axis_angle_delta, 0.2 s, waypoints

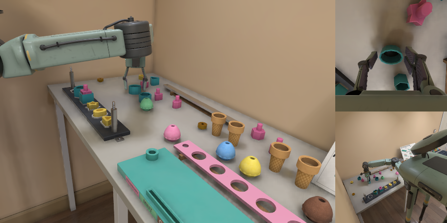R 748 231 35, 0 0 -100, 91 -43 0, 70. Base. Camera 264 -677 370, 55 73 -41, 82 -58 6

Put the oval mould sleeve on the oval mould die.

position: 0.0 0.0 -0.1; gripper: 3.0
base: 0.0 0.0 0.0
